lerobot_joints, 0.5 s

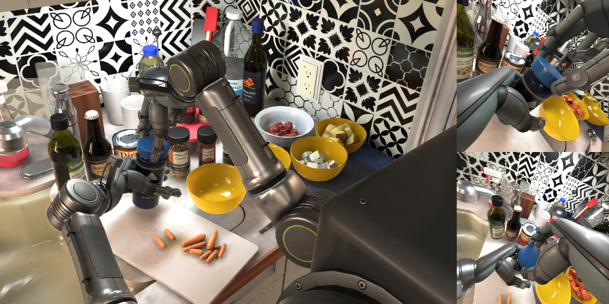R joints 44 -13 96 -19 -100 34, 733 -41 188, 6 21 -98, 94 -35 -1, 55, tips 19 17 148, 29 89 149, 8 91 149, -12 51 67, -26 50 60. L joints 36 -2 68 57 -63 12, 726 -66 84, -24 -86 -46, -97 25 4, 59, tips 18 -14 148, 25 -90 149, 5 -90 149, -15 -91 145, -32 -107 130. Torso joints 863. Camera 1 367 759, 63 -52 -58, -63 -78 2
{"right_j1.pos": 44.1, "right_j2.pos": -13.0, "right_j3.pos": 95.9, "right_j4.pos": -19.2, "right_j5.pos": -100.4, "right_j6.pos": 33.7, "right_grip.pos": 48, "right_thumb_x.pos": 18.9, "right_thumb_y.pos": 17.3, "right_thumb_z.pos": 148.0, "right_index_x.pos": 29.1, "right_index_y.pos": 88.8, "right_index_z.pos": 149.2, "right_middle_x.pos": 7.7, "right_middle_y.pos": 91.2, "right_middle_z.pos": 149.1, "right_ring_x.pos": -12.2, "right_ring_y.pos": 51.2, "right_ring_z.pos": 66.8, "right_little_x.pos": -26.3, "right_little_y.pos": 49.9, "right_little_z.pos": 60.4, "left_j1.pos": 35.8, "left_j2.pos": -2.3, "left_j3.pos": 68.1, "left_j4.pos": 57.4, "left_j5.pos": -62.7, "left_j6.pos": 12.4, "left_grip.pos": 51, "left_thumb_x.pos": 18.1, "left_thumb_y.pos": -13.6, "left_thumb_z.pos": 148.4, "left_index_x.pos": 24.9, "left_index_y.pos": -90.0, "left_index_z.pos": 149.3, "left_middle_x.pos": 5.0, "left_middle_y.pos": -89.9, "left_middle_z.pos": 149.2, "left_ring_x.pos": -14.7, "left_ring_y.pos": -90.5, "left_ring_z.pos": 144.7, "left_little_x.pos": -32.5, "left_little_y.pos": -106.8, "left_little_z.pos": 129.7, "t1.pos": 863.0}

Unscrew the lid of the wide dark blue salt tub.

{"right_j1.pos": 44.1, "right_j2.pos": -13.0, "right_j3.pos": 95.9, "right_j4.pos": -19.2, "right_j5.pos": -100.5, "right_j6.pos": 33.7, "right_grip.pos": 35, "right_thumb_x.pos": 22.3, "right_thumb_y.pos": 56.3, "right_thumb_z.pos": 138.0, "right_index_x.pos": 26.2, "right_index_y.pos": 69.3, "right_index_z.pos": 144.9, "right_middle_x.pos": 7.2, "right_middle_y.pos": 71.9, "right_middle_z.pos": 143.2, "right_ring_x.pos": -12.5, "right_ring_y.pos": 51.5, "right_ring_z.pos": 66.7, "right_little_x.pos": -25.8, "right_little_y.pos": 49.9, "right_little_z.pos": 60.3, "left_j1.pos": 35.9, "left_j2.pos": -2.3, "left_j3.pos": 68.0, "left_j4.pos": 57.4, "left_j5.pos": -62.6, "left_j6.pos": 12.4, "left_grip.pos": 36, "left_thumb_x.pos": 18.1, "left_thumb_y.pos": -22.2, "left_thumb_z.pos": 148.4, "left_index_x.pos": 24.8, "left_index_y.pos": -80.3, "left_index_z.pos": 149.3, "left_middle_x.pos": 5.1, "left_middle_y.pos": -80.2, "left_middle_z.pos": 149.1, "left_ring_x.pos": -14.7, "left_ring_y.pos": -80.9, "left_ring_z.pos": 144.7, "left_little_x.pos": -32.3, "left_little_y.pos": -106.8, "left_little_z.pos": 129.8, "t1.pos": 863.0}
